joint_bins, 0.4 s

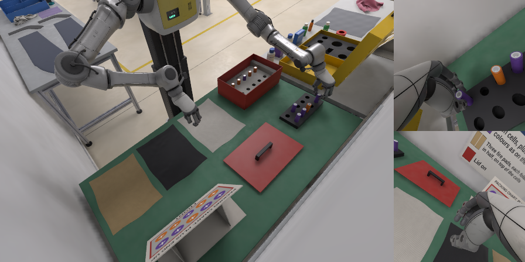R joints 46 73 -92 133 6 -63 100, 491 -271 1003, 0 0 -100, 100 1 0, 30, tips 15 27 134, 26 73 135, 6 74 135, -11 43 71. L joints 35 26 -21 56 27 -48 15, 773 378 887, 0 0 -100, -100 -1 0, 12, tips 16 -37 133, 26 -66 135, 7 -64 134, -11 -45 62. Torso joints 918. Base. Camera 1033 -598 1727, -52 33 -79, 65 76 -11

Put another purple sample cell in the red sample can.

128 128 128 128 128 128 128 74 128 128 128 128 128 128 128 128 128 128 128 128 128 128 128 129 128 127 128 0 127 129 128 128 127 128 128 127 128 128 126 127 128 128 128 128
